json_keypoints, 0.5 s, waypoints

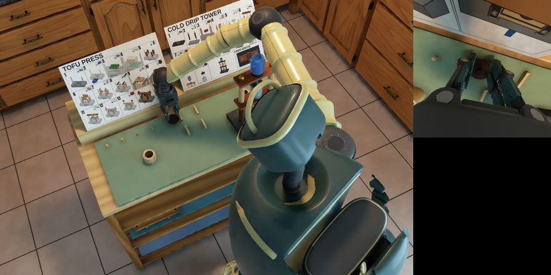R 812 -197 55, -2 1 -100, -35 -94 0, 35. Base. Camera -193 465 1627, 42 -36 -83, -71 -70 -6
{"arm": {"points": [814.3, -197.6, 175.4, 822.1, -170.9, 55.5, 802.6, -222.6, 55.4]}, "base": [0.0, 0.0, 0.000]}

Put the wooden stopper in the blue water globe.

{"arm": {"points": [813.8, -197.7, 168.2, 821.9, -171.0, 48.2, 802.4, -222.6, 48.1]}, "base": [0.0, 0.2, 0.000]}
